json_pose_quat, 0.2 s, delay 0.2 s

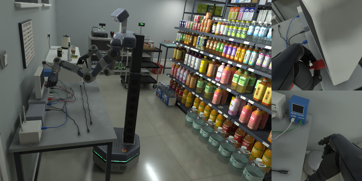R 439 -271 159, 0 34 -94, 100 1 1, 72, tips 15 -12 123, 15 106 124, 6 44 74, -10 40 66, -21 40 59. L 612 250 102, 35 8 -93, 26 -97 2, 0, tips 17 -39 106, 20 -47 108, 6 -47 63, -10 -43 56, -22 -42 51. Base. Camera 9 1782 752, -8 -93 -37, -99 4 10
{"right": {"position": [0.439, -0.271, 0.159], "rotation": [0.121, -0.693, -0.700, -0.123], "gripper": 0.072, "thumb": [0.015, -0.012, 0.123], "index": [0.015, 0.106, 0.124], "middle": [0.006, 0.044, 0.074], "ring": [-0.010, 0.040, 0.066], "little": [-0.021, 0.040, 0.059]}, "left": {"position": [0.612, 0.250, 0.102], "rotation": [0.015, -0.974, -0.131, -0.182], "gripper": 0.000, "thumb": [0.017, -0.039, 0.106], "index": [0.020, -0.047, 0.108], "middle": [0.006, -0.047, 0.063], "ring": [-0.010, -0.043, 0.056], "little": [-0.022, -0.042, 0.051]}, "base": [0.000, 0.000, 0.000]}

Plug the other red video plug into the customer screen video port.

{"right": {"position": [0.442, -0.271, 0.157], "rotation": [0.122, -0.693, -0.700, -0.123], "thumb": [0.015, -0.012, 0.124], "index": [0.015, 0.105, 0.124], "little": [-0.021, 0.039, 0.059]}, "left": {"position": [0.609, 0.248, 0.102], "rotation": [0.015, -0.975, -0.131, -0.181], "thumb": [0.021, -0.063, 0.087], "index": [0.025, -0.027, 0.088], "middle": [0.006, -0.045, 0.063], "ring": [-0.011, -0.043, 0.056], "little": [-0.021, -0.041, 0.051]}, "base": [0.001, 0.000, -0.001]}
